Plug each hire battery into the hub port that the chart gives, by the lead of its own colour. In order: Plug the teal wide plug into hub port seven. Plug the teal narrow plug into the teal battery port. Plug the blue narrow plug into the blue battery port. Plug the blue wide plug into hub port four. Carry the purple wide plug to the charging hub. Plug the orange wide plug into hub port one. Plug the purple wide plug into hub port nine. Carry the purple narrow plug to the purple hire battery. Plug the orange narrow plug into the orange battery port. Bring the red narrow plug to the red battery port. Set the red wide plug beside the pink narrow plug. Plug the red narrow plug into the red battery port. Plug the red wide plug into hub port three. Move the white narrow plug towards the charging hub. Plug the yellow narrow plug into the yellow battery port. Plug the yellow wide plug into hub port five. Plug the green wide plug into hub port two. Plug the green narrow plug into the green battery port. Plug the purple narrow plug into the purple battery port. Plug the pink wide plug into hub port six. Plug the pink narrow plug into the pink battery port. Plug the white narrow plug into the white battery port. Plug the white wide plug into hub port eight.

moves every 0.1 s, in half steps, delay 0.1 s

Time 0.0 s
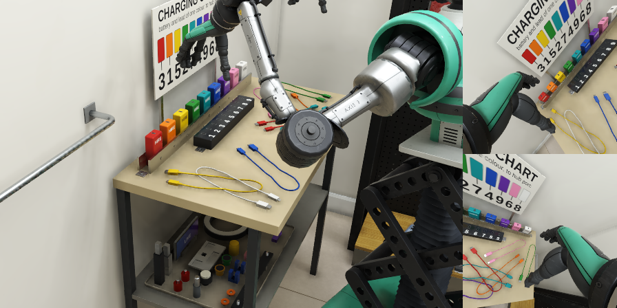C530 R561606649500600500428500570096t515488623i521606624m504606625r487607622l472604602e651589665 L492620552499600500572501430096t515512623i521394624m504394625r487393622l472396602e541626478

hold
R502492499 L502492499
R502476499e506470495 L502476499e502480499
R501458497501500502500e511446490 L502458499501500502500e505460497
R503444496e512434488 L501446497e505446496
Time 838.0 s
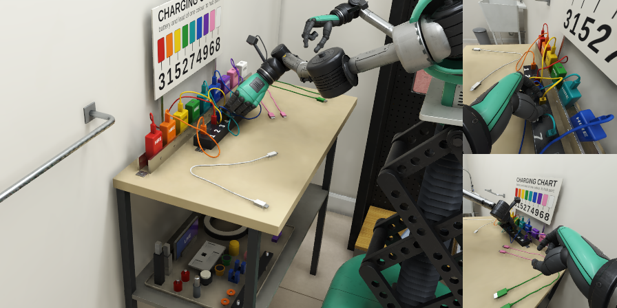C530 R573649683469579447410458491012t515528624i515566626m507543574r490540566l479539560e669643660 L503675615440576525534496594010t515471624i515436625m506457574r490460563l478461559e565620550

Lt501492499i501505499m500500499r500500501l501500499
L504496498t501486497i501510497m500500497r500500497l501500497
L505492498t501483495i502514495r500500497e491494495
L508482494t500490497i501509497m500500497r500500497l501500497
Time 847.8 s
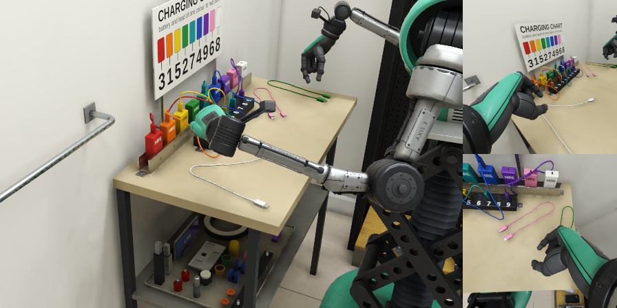C530 R572664653503584446436543564014t515526624i515567626m507544574r490540566l479539560e666639644 L502648522518578560554543428008t515469625i515436625m506456574r490460566l479461560e584644468

R509508500510534487500
R510508502512534488500
R511508504513534490500
R509508505514536492500
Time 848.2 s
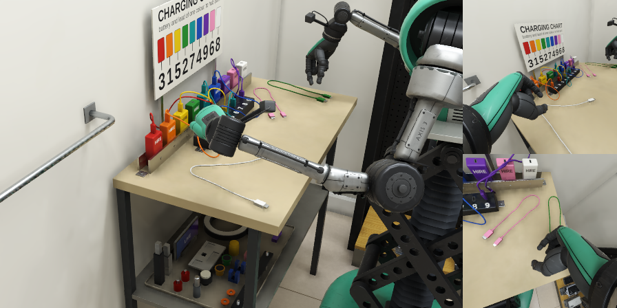C530 R574666653498588453462543582014t515526624i515567626m507544574r490540566l479539560e665639643 L502648522518578560554543428008t515469625i515436625m506456574r490460566l479461560e584644468

R509508505513536494500
R510508507514534496500
R510508507514534498500
R508510508517536499500
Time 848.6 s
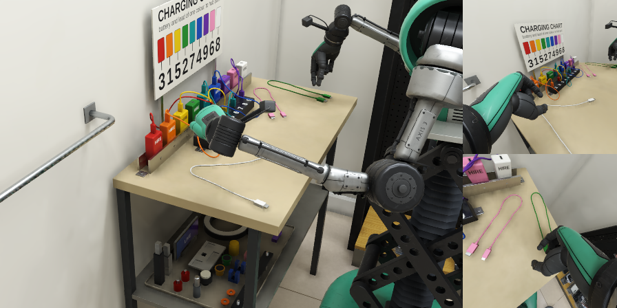C530 R576668655490593464487535593014t515526624i515567626m507544574r490540566l479539560e665641641 L502648522518578560554543428008t515469625i515436625m506456574r490460566l479461560e584644468

R508510508517534499500
R508508508516534502500
R510506507518534505500
R510506509518534507500
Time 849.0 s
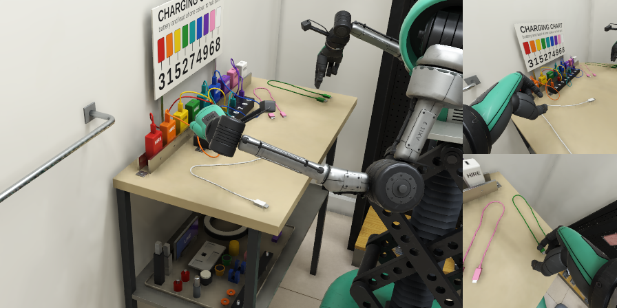C530 R577670657481596479511523597014t515526624i515567626m507544574r490540566l479539560e665643638 L502648522518578560554543428008t515469625i515436625m506456574r490460566l479461560e584644468

R510508509518532507500
R508510508518532507500
R507510506519532509500
R510512507519530513500
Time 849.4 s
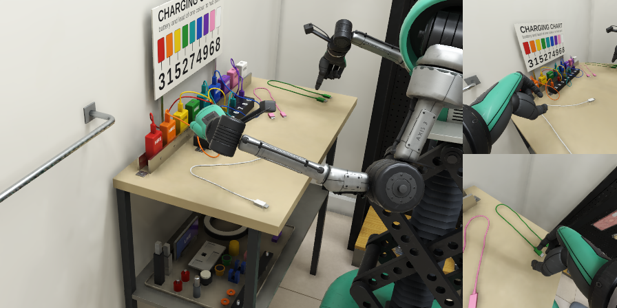C530 R579672660474596495530513594014t515526624i515567626m507544574r490540566l479539560e666645634 L502648522518578560554543428008t515469625i515436625m506456574r490460566l479461560e584644468

R511516506520530515500
R511518506520528515500
R509518505519528513500
R506516504519526513500
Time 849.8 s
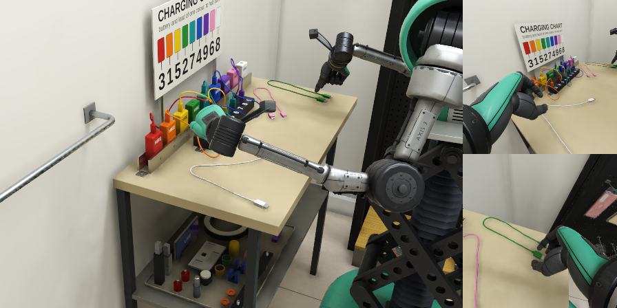C530 R581675662464592518552503586014t515526624i515567626m507544574r490540566l479539560e668647629 L502648522518578560554543428008t515469625i515436625m506456574r490460566l479461560e584644468

R505512502514518511500
R505508502510512507500
R503504501
R500502500501502502500
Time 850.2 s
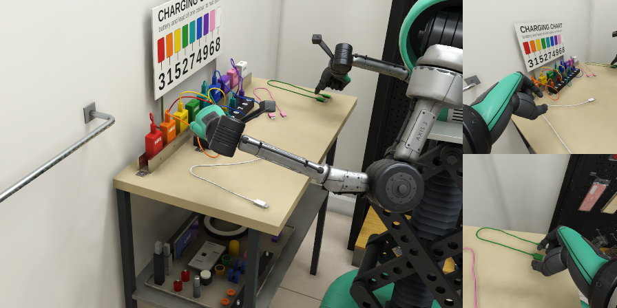C530 R582677663461587531562499579014t515526624i515567626m507544574r490540566l479539560e668649625 L502648522518578560554543428008t515469625i515436625m506456574r490460566l479461560e584644468

hold
hold
hold
R502506504499500498500
R502514505498500496500
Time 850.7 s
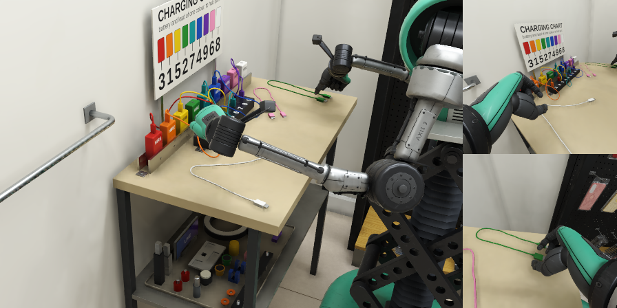C530 R582677663461587531562500578014t515526624i515567626m507544574r490540566l479539560e668649625 L502648522518578560554543428008t515469625i515436625m506456574r490460566l479461560e584644468

R506522508497502497500e501498506
R507526510497502497500
R506524508498500496500
R503518503
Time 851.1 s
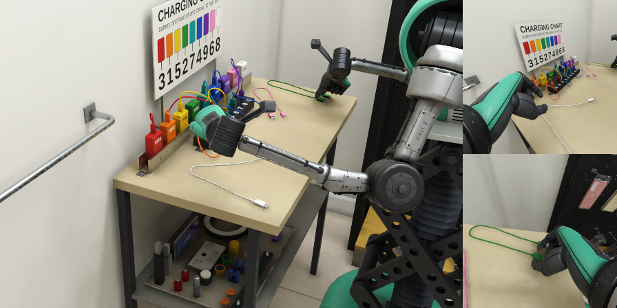C530 R583682665463588530563500578014t515526624i515567626m507544574r490540566l479539560e668649625 L502648522518578560554543428008t515469625i515436625m506456574r490460566l479461560e584644468

R500514500
R500514500
R500510500
R500506500
